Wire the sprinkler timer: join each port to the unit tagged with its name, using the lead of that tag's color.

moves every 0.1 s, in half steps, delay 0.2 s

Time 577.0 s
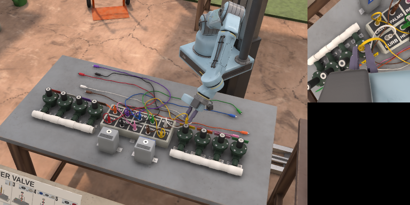C544 R548783513453575453427498569013e595701603

R500512500
R500510500
R500510500
R500512500
R500516500
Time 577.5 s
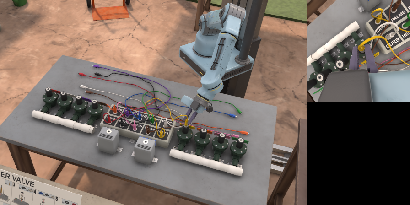C544 R547786514453574452427498569013e595703602

R499522498
R499526498
R499522498
R499520498
R499524498
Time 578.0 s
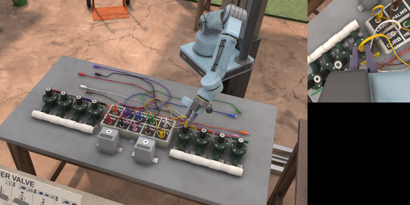C544 R548788514453574452428498569013e597704601

R499530498
R499534496
R500502497502500499500
R499500498
hold
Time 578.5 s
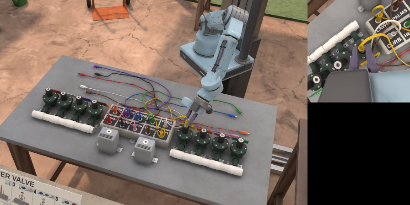C544 R547788514452573452428498569014e598704601

hold
hold
R500500497
R500500497502500499500
R500498497
R500496497
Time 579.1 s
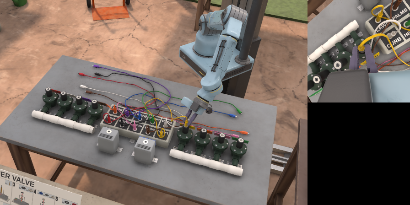C544 R547788514453574453428498569013e597704601

hold
hold
R500500500500500500500
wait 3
R500500500500500500513
hold
hold
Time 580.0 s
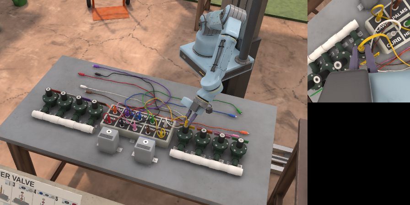C544 R547788514453575453428498569015e596704601

hold
R501498502
R508484504
R517464510500500497500
R523442515501504492500
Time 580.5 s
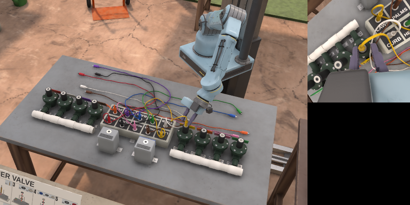C544 R548787514453575453428498569027e596703602

R523426518504510485500
R527442517507512475500
R531466515508514470500
R534486512509516469500
R540498511509518469500
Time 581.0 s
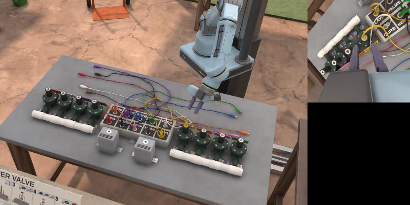C544 R555772519463584460435507575027e589692610

R540508511509516469500
R540512511511516467500
R540514511511516467500
R541516509509516469500
R541516509508518467500
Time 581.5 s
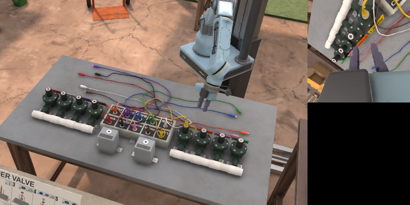C544 R566774521484595473451517586027e584693610

R541516509508518467500
R541518509508516470500
R543518511509516469500
R543520511509516469500
R540520508509516469500
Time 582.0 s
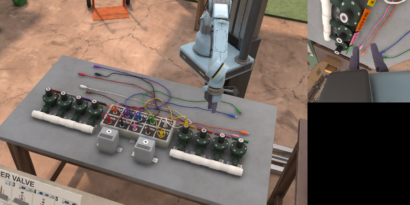C544 R578778524510598481472521594027e579695608

R543522508508516467500
R542522507508516467500
R545524507509516469500
R546526506509516469500
R546528506508516467500
